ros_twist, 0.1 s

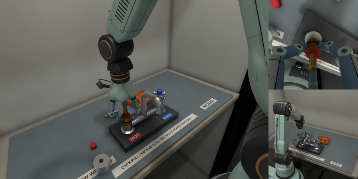R 353 72 111, 0 1 -100, -1 -100 -1, 27, tips 0 -22 145, 18 10 145, -20 10 145. Base. Camera -1 254 456, 72 -47 -51, -58 -81 -8

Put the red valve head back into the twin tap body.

twist: {linear: {x: 0.000, y: 0.000, z: 0.000}, angular: {x: -0.04, y: 0.00, z: -1.97}}
gripper: {position: 0.012}
thumb: {thumb_x: 0.000, thumb_y: 0.000, thumb_z: 0.000}
index: {index_x: 0.000, index_y: 0.000, index_z: 0.000}
middle: {middle_x: 0.000, middle_y: 0.000, middle_z: 0.000}
cmd_vel: {linear: {x: 0.000, y: 0.000}, angular: {z: 0.00}}
